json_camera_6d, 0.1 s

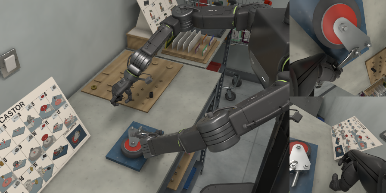R -94 33 1266, 0 79 61, -88 29 -38, 15, tips 14 20 91, 14 59 91, 5 36 62, -9 34 56, -18 33 50. L 57 141 1251, 27 -59 76, 0 -79 -61, 0, tips 14 -45 100, 21 -47 104, 4 -39 102, -9 -36 47, -18 -35 43. Base. Camera 938, 0 -79 -61
{"right": {"position": [-0.094, 0.033, 1.266], "rotation": [0.475, 0.535, -0.699, -0.880, 0.288, -0.378], "gripper": 0.015, "thumb": [0.014, 0.020, 0.091], "index": [0.014, 0.059, 0.091], "middle": [0.005, 0.036, 0.062], "ring": [-0.009, 0.034, 0.056], "little": [-0.018, 0.033, 0.050]}, "left": {"position": [0.057, 0.141, 1.251], "rotation": [-0.963, -0.165, 0.214, -0.001, -0.789, -0.614], "gripper": 0.000, "thumb": [0.014, -0.045, 0.100], "index": [0.021, -0.047, 0.104], "middle": [0.004, -0.039, 0.102], "ring": [-0.009, -0.036, 0.047], "little": [-0.018, -0.035, 0.043]}, "base": [0.000, 0.000, 0.000]}

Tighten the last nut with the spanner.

{"right": {"position": [-0.095, 0.034, 1.266], "rotation": [0.475, 0.536, -0.698, -0.880, 0.288, -0.378], "gripper": 0.015, "thumb": [0.013, 0.020, 0.090], "index": [0.014, 0.059, 0.092], "middle": [0.005, 0.036, 0.062], "ring": [-0.009, 0.034, 0.055], "little": [-0.018, 0.033, 0.050]}, "left": {"position": [0.055, 0.148, 1.243], "rotation": [-0.945, -0.196, 0.263, -0.003, -0.798, -0.603], "gripper": 0.000, "thumb": [0.016, -0.061, 0.091], "index": [0.018, -0.036, 0.099], "middle": [0.004, -0.032, 0.098], "ring": [-0.009, -0.036, 0.047], "little": [-0.018, -0.035, 0.043]}, "base": [0.000, 0.000, 0.000]}
